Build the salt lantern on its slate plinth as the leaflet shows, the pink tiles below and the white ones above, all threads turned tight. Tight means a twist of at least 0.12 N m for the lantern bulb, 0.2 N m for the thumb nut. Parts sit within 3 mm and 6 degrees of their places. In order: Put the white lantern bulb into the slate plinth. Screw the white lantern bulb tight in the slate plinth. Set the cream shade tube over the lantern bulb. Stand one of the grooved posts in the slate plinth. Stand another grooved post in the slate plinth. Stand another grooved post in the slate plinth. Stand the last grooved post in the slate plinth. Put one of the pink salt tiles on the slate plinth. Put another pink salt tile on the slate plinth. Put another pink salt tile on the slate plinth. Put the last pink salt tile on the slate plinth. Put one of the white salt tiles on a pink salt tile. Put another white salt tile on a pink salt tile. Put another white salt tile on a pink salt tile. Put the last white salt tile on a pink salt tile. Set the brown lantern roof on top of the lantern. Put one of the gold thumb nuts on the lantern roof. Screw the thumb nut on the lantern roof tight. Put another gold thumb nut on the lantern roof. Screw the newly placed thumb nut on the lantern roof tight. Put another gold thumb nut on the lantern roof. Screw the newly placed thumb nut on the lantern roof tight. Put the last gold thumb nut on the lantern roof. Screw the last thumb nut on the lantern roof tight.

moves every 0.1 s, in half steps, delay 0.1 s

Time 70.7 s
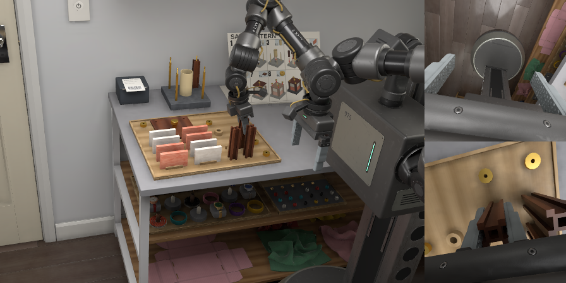C531 R543723650525596509536500407025e548619689 L570668527500600500466500594110e628586490

R500434513500510500500
R498430529500524500500
R490440558500546500500
R485458587501568498500
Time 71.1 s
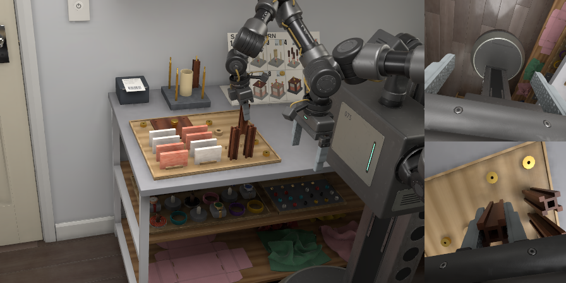C531 R542709654525597505524499403025e559613694 L570668527500600500466500594110e628586490

R484468606501584498500e579518571
R482470615501590498500e584498548
R481468617501594498500e581480522
R476466616503594500500e565484515
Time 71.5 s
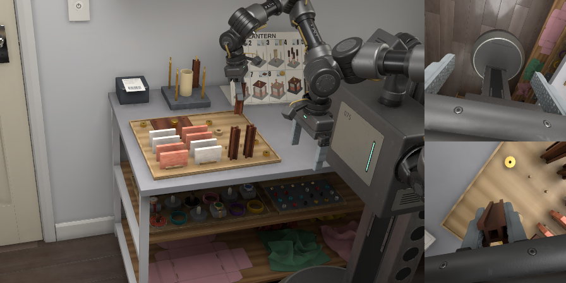C531 R538702677524596488463498407025e576616709 L570668528500600500466500594110e628586490

R466466616503594500500e543498516
R459470615503594500500e523494503
R449470615504596498500e504496498
R442466612503596500500e489506501
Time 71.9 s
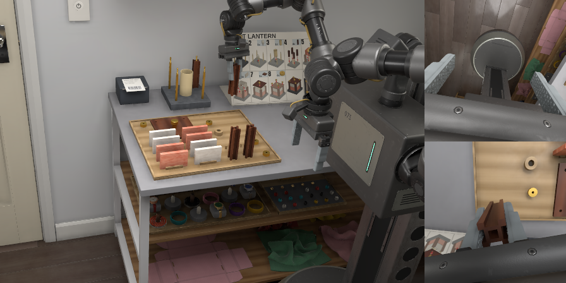C531 R531695701512596476412499453025e586614711 L570668527500600500466500594110e628586490

R434466608503596500500e474506495
R428468606503596500500e457508490
R420468603503596500500
R416470599503594500500
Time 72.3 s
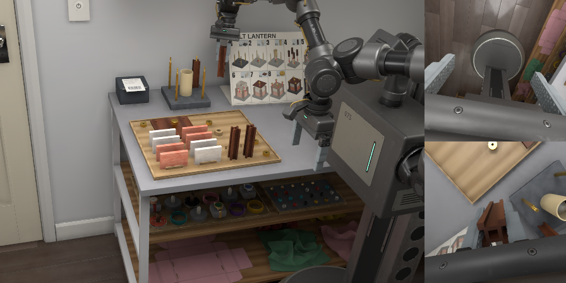C531 R517688724494596474402500521025e581615710 L570668527500600500466500594110e628586490

R413470600503594500500
R414470598502592501500
R419472592502586501500
R428476581502576501500
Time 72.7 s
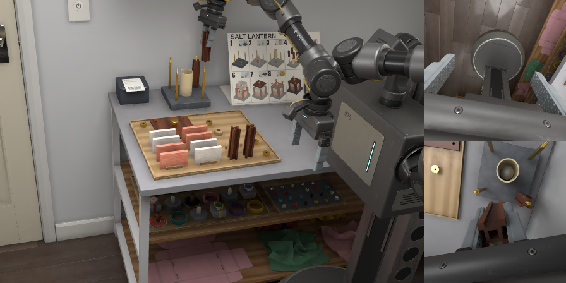C531 R500681745479596483437500578025e561623705 L570668527500600500466500594110e628586490

R450488555502552501500
R473496535502530501500
R489498517502514501500
hold
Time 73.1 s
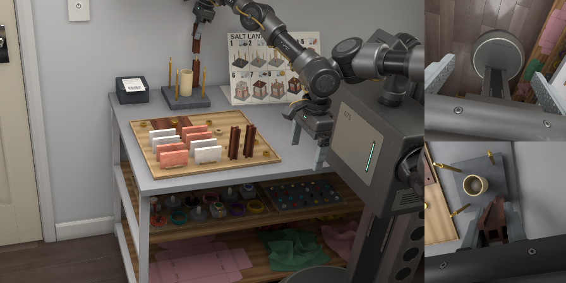C531 R491679755475597491466500594025e547636702 L570668527500600500466500594110e628586490

R498500499
hold
B501500500
B509500500
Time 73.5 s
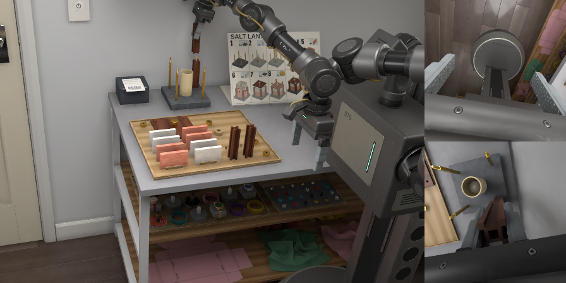C531 R490679755475596492467500594025e546637702 L570668527500600500466500594110e628586490

B524500500
B539500500
B547500500
B548500500
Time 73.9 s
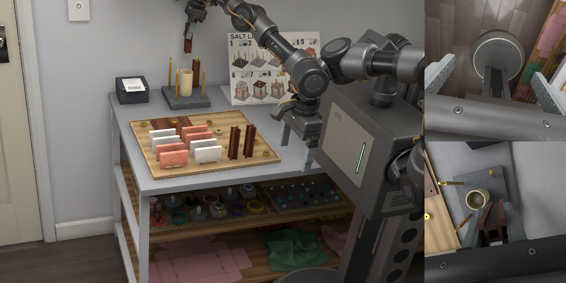C531 R479678751475596492467500594025e538637699 L559668523500600500466500594110e619586487

B539500500
B524500500
hold
hold
